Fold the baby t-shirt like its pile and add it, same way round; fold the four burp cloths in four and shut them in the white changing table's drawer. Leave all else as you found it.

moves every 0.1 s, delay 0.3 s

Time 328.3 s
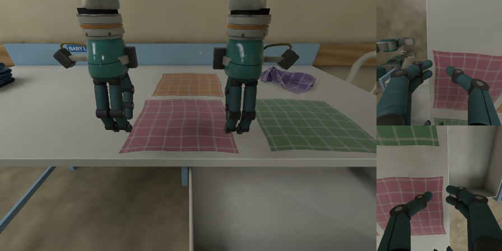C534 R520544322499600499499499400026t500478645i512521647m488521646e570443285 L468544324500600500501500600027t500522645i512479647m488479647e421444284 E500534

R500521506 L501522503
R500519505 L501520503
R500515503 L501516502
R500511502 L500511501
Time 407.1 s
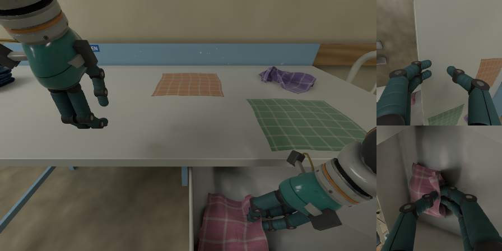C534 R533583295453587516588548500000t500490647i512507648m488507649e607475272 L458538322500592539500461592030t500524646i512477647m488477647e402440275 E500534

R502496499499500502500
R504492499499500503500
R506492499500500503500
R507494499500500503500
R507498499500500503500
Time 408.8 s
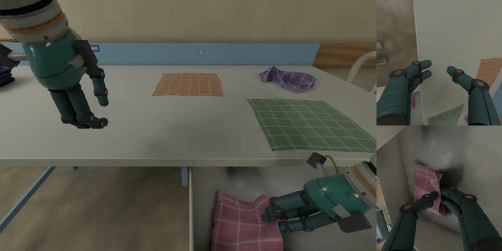C534 R540582294445582515583556500000t500490647i512507648m488507649e612473269 L458538322500592539500461592030t500524646i512477647m488477647e402440275 E500534

R498499501t500501499i500501499m500501498
R497498500t500491499i500510499m500510498
R497498500t500495500i500506500m500506500
R498498500t500489500i500512500m500512500
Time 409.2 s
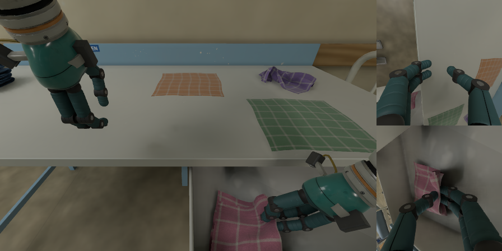C534 R539581294445582515583556500001t500490646i512508647m488507648e612472269 L458538322500592539500461592030t500524646i512477647m488477647e402440275 E500534

Rt500496500i500504500m500504500
R504497500t500490500i500510500m500510500
R511496500t500491500i500509500m500510500
R515495500t500492500i500508500
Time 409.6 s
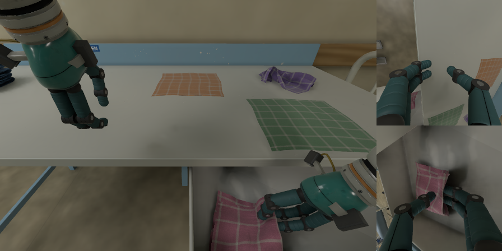C534 R538581294445582515583556500016t500483646i512516646m488515647e612472269 L458538322500592539500461592030t500524646i512477647m488477647e402440275 E500534

R514495500
R511494500
R508493500t500496500i500504500m500504500
R504490500500500495500t500488500i500512500m500512500
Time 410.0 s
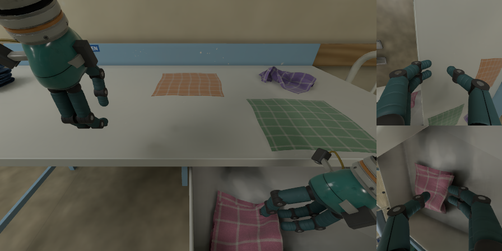C534 R542579294445582515583556500037t500473646i512526646m488526646e613469268 L458538322500592539500461592030t500524646i512477647m488477647e402440275 E500534

R499486500500500489500t500485500i500516500m500515500
R497480500500500487500m500512500
R496476499500500487500
R495473499500500487500e490475504
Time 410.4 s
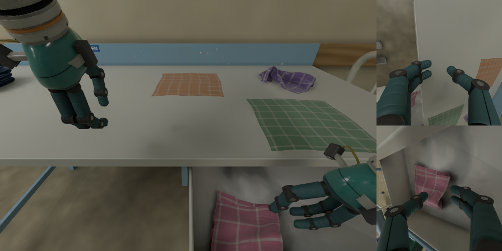C534 R546576294447583515584554500048t500467646i512531647m488532647e613464268 L458538322500592539500461592030t500524646i512477647m488477647e402440275 E500534

R495471498499500486500e493479501
R495468498499500486500t500499500e494481500
R494468499500500487500e490479503
R494469499500500487500
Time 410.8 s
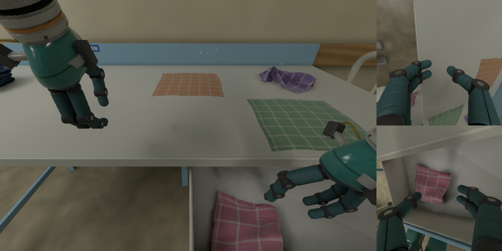C534 R544566294464592516593536500071t500456646i512544647m488543647e609453270 L458538322500592539500461592030t500524646i512477647m488477647e402440275 E500534

R494470499499500487500
R494472500500500487500
R495477500500500488500
R497487500499500492500
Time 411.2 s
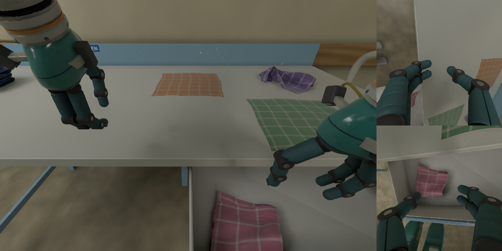C534 R543552293484597515599516500071t500455646i512544647m488543647e605443272 L458538321500592539500461592030t500524646i512477647m488477647e402440275 E500534

hold
hold
hold
R492499512504500500500t500496500i500504500m500505500
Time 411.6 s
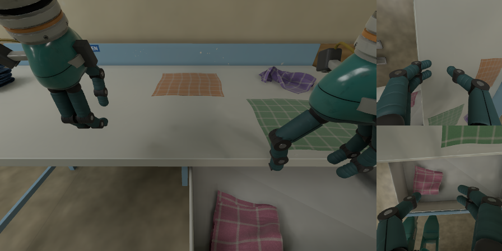C534 R541543293500599515600500500072t500455646i512544647m488543647e596435274 L458538322500592539500461592030t500524646i512477647m488477647e402440275 E500534

R483499524508500499500t500487500i500513500m500513500e481500510
R479499530510500498500t500480500i500520500m500520500e475501512
R477499533510500499500t500475499i500522500m500522500e475503512
R477499534510500499500t500483500i500514500m500515500
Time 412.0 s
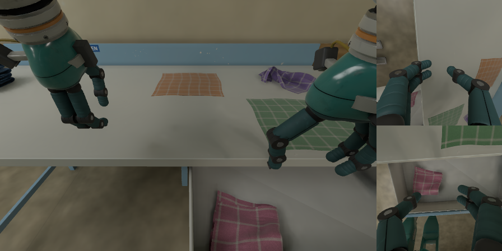C534 R540543295500599517600500499073t500454646i512545647m488544647e595435275 L458538322500592539500461592030t500524646i512477647m488477647e402440275 E500534

R477499534509500499500t500492500i500511499m500511499
R477498535510501499500t500496500
R478499534510501499500t500498500i500503500m500503500
R479500533510500498500e474508508
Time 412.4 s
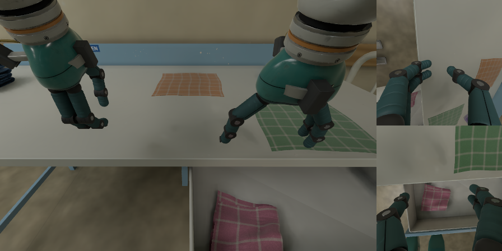C534 R530542309503595530600498499123t500428646i512569647m488569647e583436280 L458538321500592539500461592030t500524646i512477647m488477647e402440275 E500534

R480500533509500498500e474507506
R482500533509500499500e477509505
R484502533509500499500
R484504533509500499500
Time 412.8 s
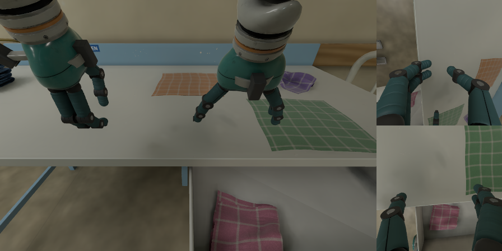C534 R520542324505590543600496498126t500425646i512574646m488574646e573440284 L458538322500592539500461592030t500524646i512477647m488477647e402440275 E500534

R484504534508501500500
R485505535508501500500
R485506534508500499500
R485507533509500499500
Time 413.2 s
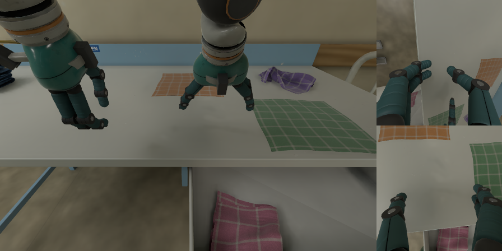C534 R513543339507584554600494496126t500424646i512574647m488574647e563446287 L458538322500592539500461592030t500524646i512477647m488477647e402441275 E500534

R486507533509500499500e475522501
R487508533508500499500e475523499
R487507532508501499500e476526498
R487508530509501499500
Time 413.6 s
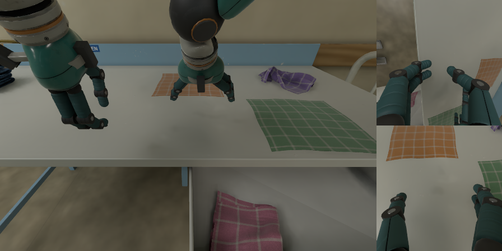C534 R506545354508577564600494494126t500425646i512574647m488574647e554455288 L458538322500592539500461592030t500524646i512477647m488477647e402441275 E500534

R488508528509500499500
R489505527509500499500
R490505523508500500500
R493504513505500500500
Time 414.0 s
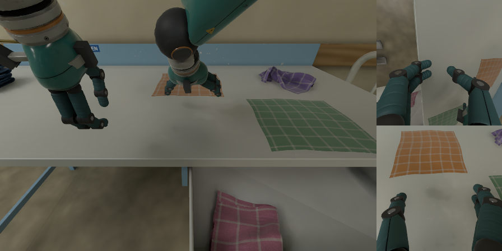C534 R501549368511568572599493492126t500425646i512574647m488574647e543466287 L458538321500592539500461592030t500524646i512477647m488477647e402441275 E500534

R498501505
hold
hold
hold
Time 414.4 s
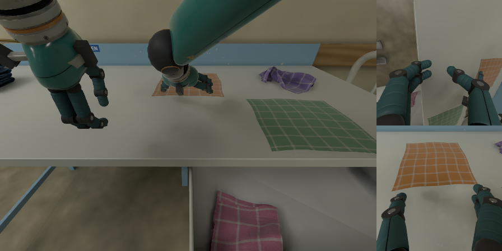C534 R497551378511561579599493491126t500425646i512574647m488574647e534478284 L458538322500592539500461592030t500524646i512477647m488477647e402440275 E500534

hold
B504500500
B517500500
B532500500
B541500500
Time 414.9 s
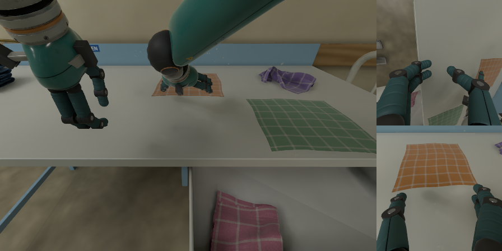C534 R497551378511560579599493491126t500425646i512574647m488574647e534478283 L458538322500592539500461592030t500524646i512477647m488477647e402440275 E500534

B540500500
B527500500
B510500500
hold
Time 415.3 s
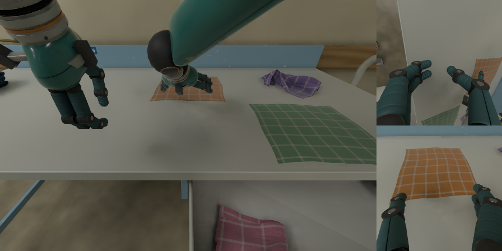C534 R497551378511560579599493491126t500425646i512574647m488574647e534478284 L458538322500592539500461592030t500524646i512477647m488477647e402440275 E500534

hold
hold
R500503502
hold
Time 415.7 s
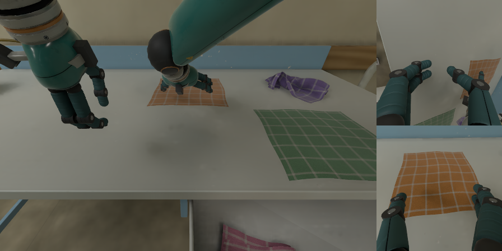C534 R497550378511560579599493491126t500425646i512574647m488574647e534478284 L458538322500592539500461592030t500524646i512477647m488477647e402440275 E500534

hold
hold
hold
hold
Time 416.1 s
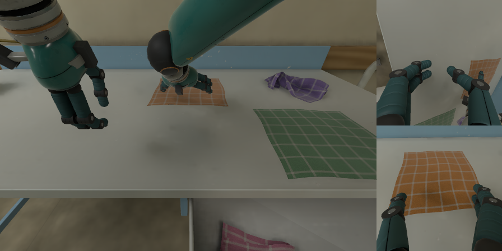C534 R497551378511560579599493491126t500425646i512574647m488574647e534478283 L458538322500592539500461592030t500524646i512477647m488477647e402440275 E500534

R501505503
R501510505
R500514506
R500513506
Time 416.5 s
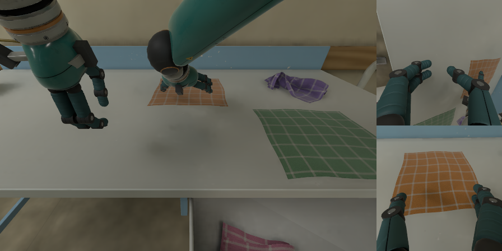C534 R497551378511560579599493491126t500425646i512574647m488574647e534478283 L458538322500592539500461592030t500524646i512477647m488477647e402440275 E500534

R500511503
R500509501
R500507501
R500506500e488517487
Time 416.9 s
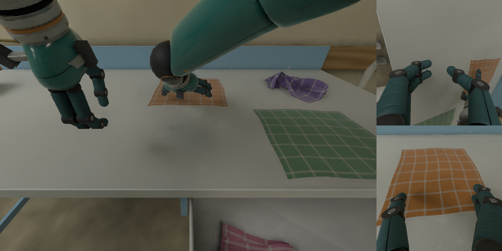C534 R497556380512560579599493491126t500425646i512574647m488574647e530487280 L458538322500592539500461592030t500524646i512477647m488477647e402440275 E500534

R500503500e492509492
Re497503497
Rt500501500
hold
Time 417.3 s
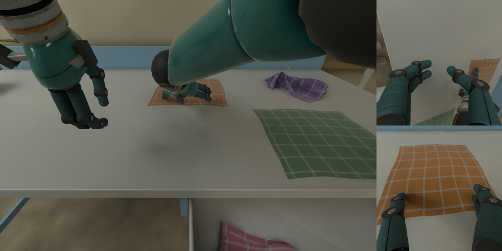C534 R497559381512560579599493491126t500425646i512574647m488574647e525495275 L458538322500592539500461592030t500524646i512477647m488477647e402440275 E500534

hold
hold
R500501499e504496504
R499501495e515483514
R501501488499500499500e523471521
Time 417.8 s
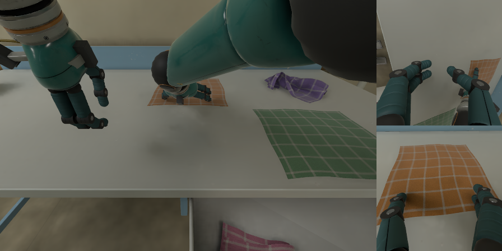C534 R497559381511560579599494491126t500425646i512574647m488574647e524495274 L458538322500592539500461592030t500524646i512477647m488477647e402440275 E500534

R504501484e522469519
R504502482498500499500
R502501482
R501501482t500501500
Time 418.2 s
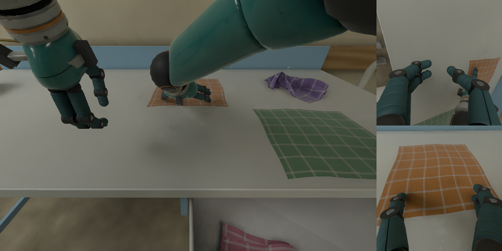C534 R497559378511560579599494491126t500425646i512574647m488574647e530489279 L458538322500592539500461592030t500524646i512477647m488477647e402440275 E500534

R500502482
R500501482498500500500
R500501483
R500501484498499499500
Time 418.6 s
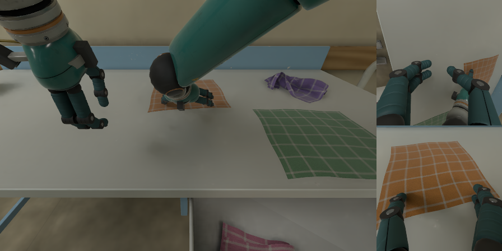C534 R498559371511561578599494491126t500425645i512574647m488574647e536479284 L458538322500592539500461592030t500524646i512477647m488477647e402440275 E500534

R500501485
R500501487
R500501492
hold
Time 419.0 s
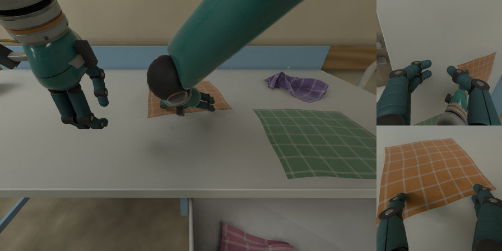C534 R498559364511563577599494491126t500425645i512574647m488574647e538474286 L458538322500592539500461592030t500524646i512477647m488477647e402440275 E500534

hold
hold
R499495501499496499500
R499489502499493500500
R499486505500492501500
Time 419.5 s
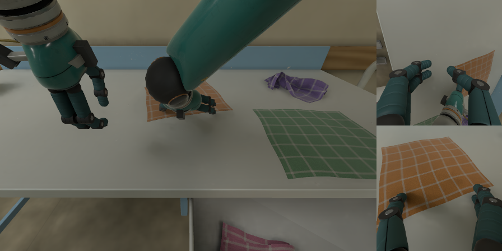C534 R498559360510563577599494491126t500425645i512574647m488574647e539472286 L458538322500592539500461592030t500524646i512477647m488477647e402440275 E500534

R499489505500492501500
R498496506499491500500
R497500508500490500500
R497503509500490500500
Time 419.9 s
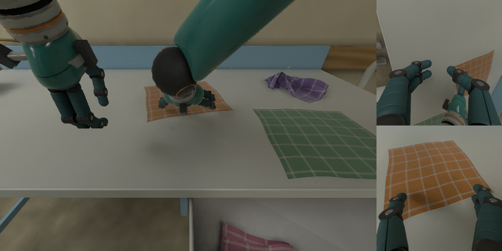C534 R497555361504563577600495499126t500425645i512574647m488574647e543468287 L458538322500592539500461592030t500524646i512477647m488477647e402440275 E500534

R498505508500491500500
R499507505500495500500
R499509502500498500500
R499510501
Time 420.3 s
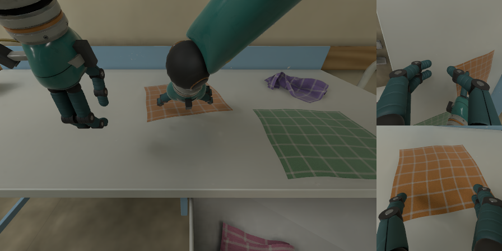C534 R496555364493564577599495514126t500425645i512574647m488574647e546467288 L458538322500592539500461592030t500524646i512477647m488477647e402440275 E500534

R500510499
R500506494499502500500
R501502489498504500500
R501502485498504500500t500499500e496494500
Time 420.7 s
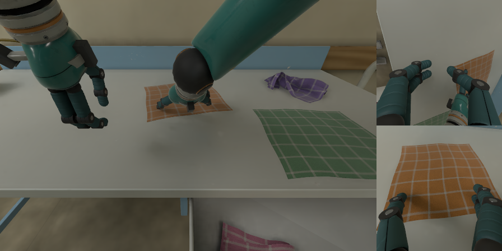C534 R495558366489563576598495519126t500425645i512574647m488574647e546471288 L458538322500592539500461592030t500524646i512477647m488477647e402440275 E500534

R501502484498505500500e496493500
R500502483498505499500
R500502482498505499500
R501502482498504500500t500501501m500499500
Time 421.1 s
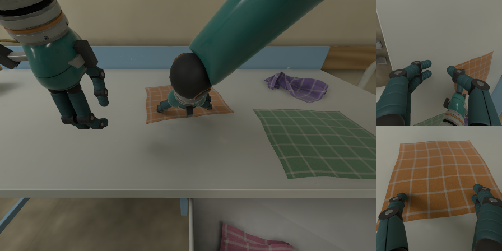C534 R496559362492565576599496514126t500425645i512574647m488574647e546470287 L458538322500592539500461592030t500524646i512477647m488477647e402440275 E500534

R501502482498504500500
R501502482498505500500
R500502482498505499500
R500502483498505499500t500501500
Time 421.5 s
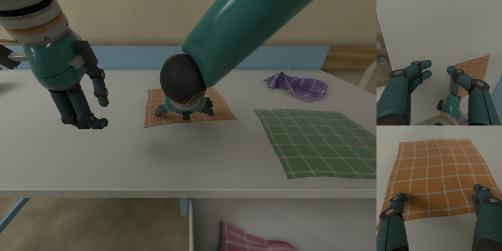C534 R496559355497566575600496508126t500424645i512574647m488574647e545467288 L458538322500592539500461592030t500524646i512477647m488477647e402440275 E500534

R501502484498505500500
R501502485498504500500
R501502487498504499500
R500502492t500501500
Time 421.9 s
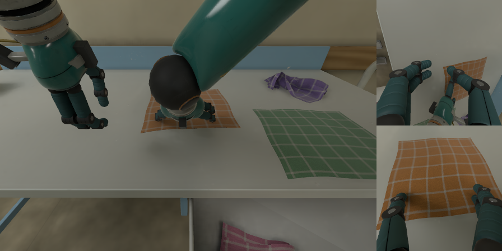C534 R496559348502568573600496501126t500424646i512574647m488574646e545466288 L458538322500592539500461592030t500524646i512477647m488477647e402440275 E500534

R500502496
hold
hold
hold
